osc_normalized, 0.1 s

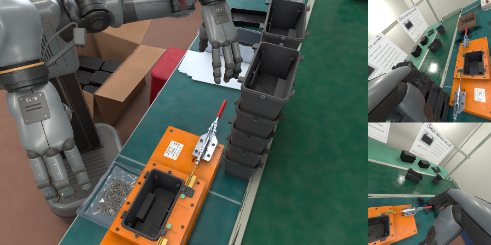R 598 103 410, 0 0 -100, 100 0 0, 96, tips 17 -13 122, 29 106 124, 6 107 125, -18 107 121. L 401 457 349, 0 0 -100, -100 0 0, 96, tips 17 13 122, 29 -106 123, 6 -107 125, -18 -107 121. Camera 899 177 840, -56 24 -79, 37 93 2

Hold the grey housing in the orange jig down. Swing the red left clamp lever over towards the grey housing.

[0.000, 0.000, -0.001, 0.000, 0.000, 0.000, -1.00, 0.022, 0.012, 0.003, 0.000, 0.009, -0.003, 0.000, 0.000, 0.000, 0.000, 0.000, 0.000, 0.000, 0.000, 0.000, 0.000, 0.000, 0.000, -1.00, 0.000, 0.000, 0.000, 0.000, 0.000, 0.000, 0.000, 0.000, 0.000, 0.000, 0.000, 0.000]
